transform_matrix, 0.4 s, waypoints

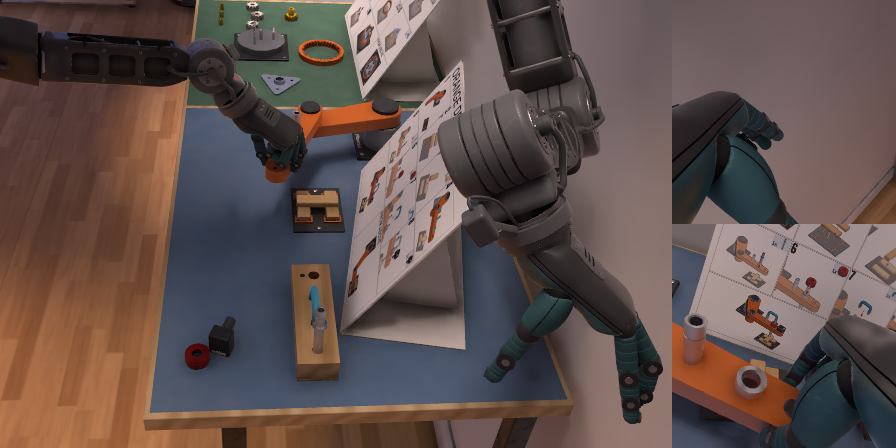R -77 21 870, -17 6 -98, 35 94 -1, 21, tips 15 21 125, 15 71 125, 7 45 63, -10 43 56. L 585 239 1115, 26 -9 -96, -37 -93 -1, 96, tips 15 12 123, 21 -106 124, 4 -106 125, -13 -107 122. Camera 957 -28 1628, -75 11 -65, 9 99 7
right matrix: -0.923 0.347 -0.165 -0.077 0.343 0.938 0.055 0.021 0.174 -0.006 -0.985 0.870; gripper: 0.021; thumb: 0.015 0.021 0.125; index: 0.015 0.071 0.125; middle: 0.007 0.045 0.063; ring: -0.010 0.043 0.056
left matrix: 0.892 -0.370 0.261 0.585 -0.358 -0.929 -0.093 0.239 0.277 -0.011 -0.961 1.115; gripper: 0.096; thumb: 0.015 0.012 0.123; index: 0.021 -0.106 0.124; middle: 0.004 -0.106 0.125; ring: -0.013 -0.107 0.122

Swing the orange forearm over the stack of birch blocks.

right matrix: -0.969 0.175 -0.176 -0.056 0.171 0.985 0.039 0.057 0.181 0.008 -0.984 0.872; gripper: 0.006; thumb: 0.017 0.049 0.116; index: 0.018 0.047 0.117; ring: -0.010 0.043 0.055
left matrix: 0.891 -0.370 0.261 0.586 -0.359 -0.929 -0.092 0.240 0.277 -0.011 -0.961 1.116
